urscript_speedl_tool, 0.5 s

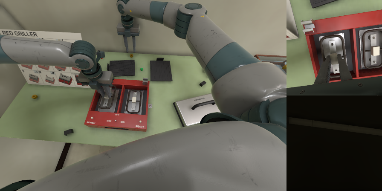R -86 527 658, 1 100 -1, 100 -1 -10, 38. L -192 508 285, 0 100 0, 100 0 -8, 21. Base. Camera 588, 0 88 48, 100 0 0

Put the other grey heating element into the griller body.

speedl(in_tool([0.000, 0.000, 0.002, 0.00, 0.00, 0.00]), a=5) # right
rq_move(178) # right
speedl(in_tool([0.000, 0.000, 0.002, 0.00, 0.00, 0.00]), a=5) # left
rq_move(231) # left
set_base([0.000, 0.000, 0.000])
